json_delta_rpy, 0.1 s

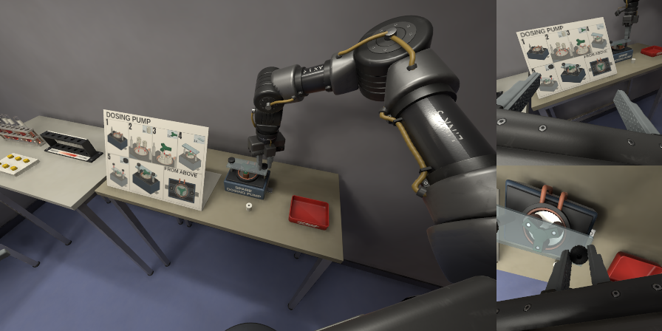R 593 -194 992, 0 0 -100, 3 -100 0, 25. L 446 467 1084, 63 -76 -15, -76 -56 -34, 110. Head -14 44. Camera 129 -20 1467, 70 -17 -70, -24 -97 0

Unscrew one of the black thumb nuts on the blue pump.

{"right": {"position": {"x": -0.1, "y": -0.3, "z": 0.1}, "rotation": {"roll": 0.0, "pitch": 0.1, "yaw": 11.6}, "grip": 0.12}}
